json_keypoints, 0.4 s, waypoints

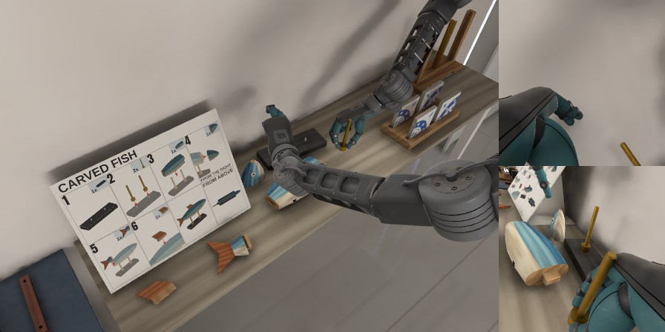R 420 -161 849, 6 33 -94, 100 -2 5, 17, tips 15 32 123, 24 64 125, 6 64 125, -10 42 56. L 628 -49 977, 25 -67 -70, -24 66 -71, 96, tips 15 12 123, 24 -106 124, 6 -106 125, -10 -40 66. Base. Camera 588 732 1716, 9 -66 -75, -99 -14 0
{"right": {"points": [412.6, -200.8, 962.2, 401.4, -160.8, 848.2, 437.9, -161.6, 850.2], "thumb": [14.7, 32.4, 123.3], "index": [23.8, 64.3, 124.6], "middle": [6.2, 63.6, 124.7], "ring": [-10.1, 42.2, 56.4]}, "left": {"points": [598.2, 30.5, 1061.1, 613.8, -11.1, 935.4, 642.2, -87.7, 1017.8], "thumb": [15.4, 12.3, 122.9], "index": [23.8, -105.7, 124.3], "middle": [6.2, -106.4, 125.0], "ring": [-10.1, -40.0, 65.8]}, "base": [0.0, 0.0, 0.000]}

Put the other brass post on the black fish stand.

{"right": {"points": [484.5, -204.5, 982.5, 486.9, -169.2, 867.3, 508.7, -171.0, 869.3], "thumb": [16.3, 47.7, 118.0], "index": [22.4, 55.8, 122.0], "middle": [6.0, 56.6, 122.1], "ring": [-10.0, 41.4, 56.9]}, "left": {"points": [598.2, 31.0, 1060.8, 613.8, -10.6, 935.2, 642.3, -87.1, 1017.5], "thumb": [15.3, 12.4, 122.9], "index": [23.8, -105.8, 124.5], "middle": [6.2, -106.6, 125.0], "ring": [-10.0, -40.0, 65.9]}, "base": [0.1, 0.0, 0.000]}
